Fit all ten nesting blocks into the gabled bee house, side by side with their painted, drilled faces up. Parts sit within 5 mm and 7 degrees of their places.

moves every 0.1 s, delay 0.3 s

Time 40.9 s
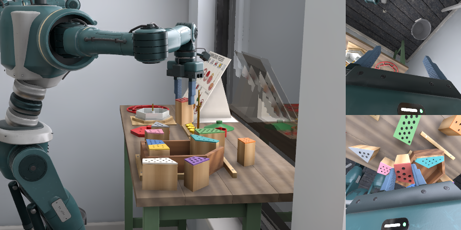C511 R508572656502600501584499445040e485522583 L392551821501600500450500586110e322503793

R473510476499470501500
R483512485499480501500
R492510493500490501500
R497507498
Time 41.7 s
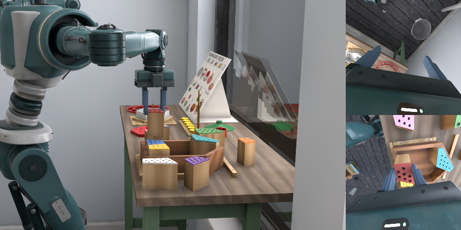C511 R487577636500600500597500525040e461522565 L392551821501600500450500586110e322503793

R500503501
R500506501
R500508501
R500510500
R500512500
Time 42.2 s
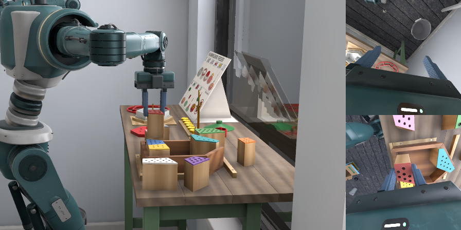C511 R487578637500600500597500525040e462522566 L392551821501600500450500586110e322503793

R499517500
R499522500
R498524500500500501500
R497523500
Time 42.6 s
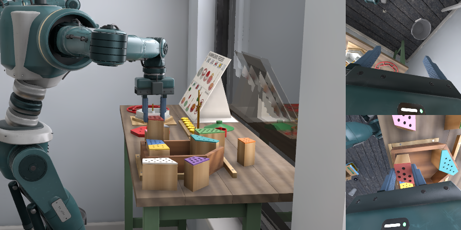C511 R487583637500600500597500525040e462522566 L392551821501600500450500586110e322503793

R497518500500500501500
R498513501500500501500
R499509501
R500505500500500500510
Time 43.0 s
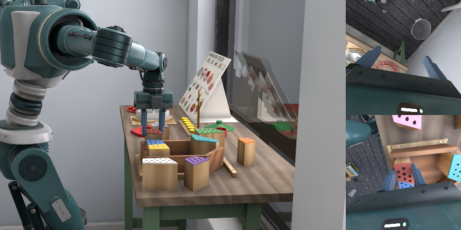C511 R486594637499600500597501525040e464522567 L392551821501600500450500586110e322503793

R500502500500500500507
hold
hold
hold
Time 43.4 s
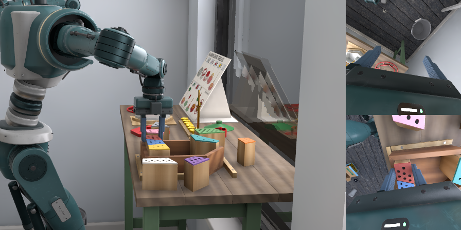C511 R486597637498600500597502525046e465523568 L392551821501600500450500586110e322503793

hold
R500495500
R502488499500501500500
R511477500500506500500
R523470501500511500528
R540476501499519500500
